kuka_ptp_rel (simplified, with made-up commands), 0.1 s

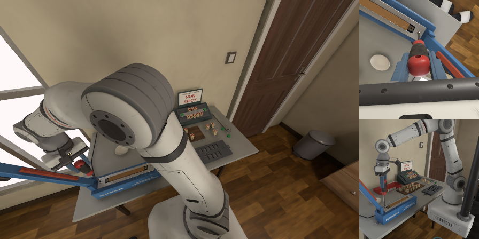R joints -55 19 99 0 61 -161, 353 421 257, 0 1 -100, -58 81 1, 31. Torso joints 486. Base. Camera 2 123 724, 70 -24 -67, -33 -94 0

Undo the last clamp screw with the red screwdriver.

PTP_REL {A1 0.00, A2 -0.13, A3 -0.15, A4 0.00, A5 0.27, A6 0.00}
GRIP(0.0)
